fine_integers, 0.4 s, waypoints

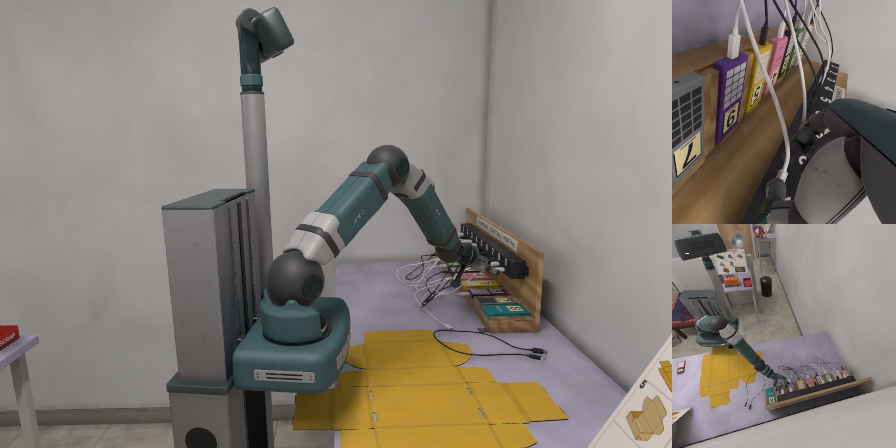R 554 558 147, 89 17 -43, -19 98 -1, 12, tips 18 28 106, 18 66 108, 6 45 68. Base. Camera 264 -845 580, -14 97 -20, 99 14 -3
55414,55818,14659,-1958,20048,1155,1213,1847,2813,10625,1799,6590,10798,624,4461,6818,0,0,0

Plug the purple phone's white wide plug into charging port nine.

54946,55774,14701,-2102,19144,1402,1155,1786,2806,10626,1787,6566,10749,624,4402,7316,7,0,-3
